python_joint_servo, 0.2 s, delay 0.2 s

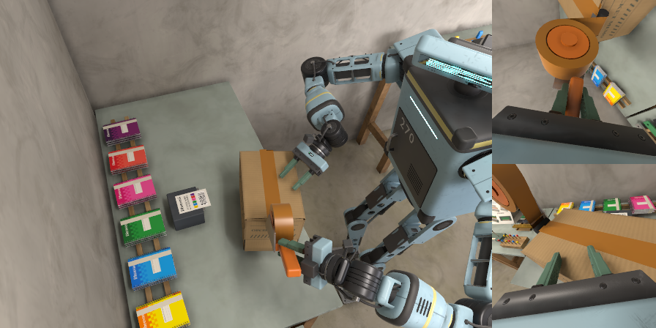R joints 80 29 -86 120 15 -67 71, 488 11 238, 76 43 -50, 49 -87 0, 50. L joints 60 59 -35 99 95 -47 -140, 584 286 349, 65 -65 -40, 5 56 -83, 22. Torso joints 502. Base. Camera 770 656 1211, -13 -60 -79, -99 17 3
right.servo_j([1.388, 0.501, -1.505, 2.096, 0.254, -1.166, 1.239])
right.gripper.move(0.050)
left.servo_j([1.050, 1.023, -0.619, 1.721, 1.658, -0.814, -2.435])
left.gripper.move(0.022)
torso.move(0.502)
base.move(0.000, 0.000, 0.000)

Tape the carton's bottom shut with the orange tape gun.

right.servo_j([1.388, 0.498, -1.510, 2.090, 0.259, -1.169, 1.235])
left.servo_j([0.904, 1.002, -0.533, 1.650, 1.841, -0.744, -2.601])
left.gripper.move(0.000)
base.move(0.000, 0.000, -0.001)
